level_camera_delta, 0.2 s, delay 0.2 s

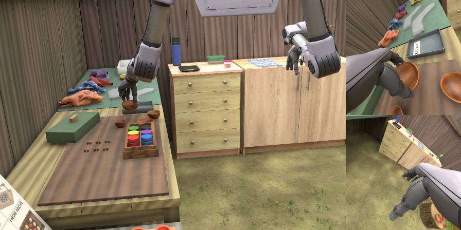R 555 356 1682, 0 100 0, 4 0 100, 96, tips 15 -12 123, 26 105 124, 5 106 125, -16 106 122, -40 102 103. L -240 496 1756, -1 100 1, 58 1 -82, 80, tips 14 -1 125, 25 -96 125, 5 -96 125, -12 -41 58, -27 -39 53. Base. Camera 600, -2 31 95, 100 5 0

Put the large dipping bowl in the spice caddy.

R500500500t500500500 L522464423500491499485t505456494i498524500m500521498r500500499l500499499
